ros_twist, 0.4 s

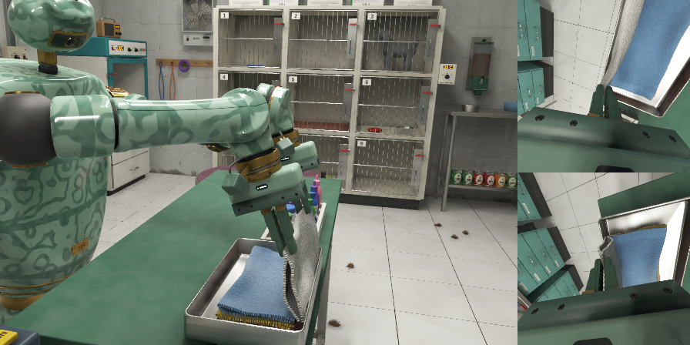R 671 -172 148, 35 2 -94, -93 -5 -35, 5. L 661 24 150, 35 0 -94, -94 -7 -35, 4. Base. Camera 801 -824 430, -26 94 -24, 96 27 3

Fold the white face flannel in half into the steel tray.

right_twist: {linear: {x: -0.044, y: -0.002, z: -0.040}, angular: {x: 0.00, y: 0.00, z: 0.00}}
right_gripper: {position: 0.000}
left_twist: {linear: {x: -0.044, y: 0.000, z: -0.038}, angular: {x: 0.00, y: 0.00, z: 0.00}}
left_gripper: {position: 0.000}
cmd_vel: {linear: {x: 0.000, y: 0.000}, angular: {z: 0.000}}
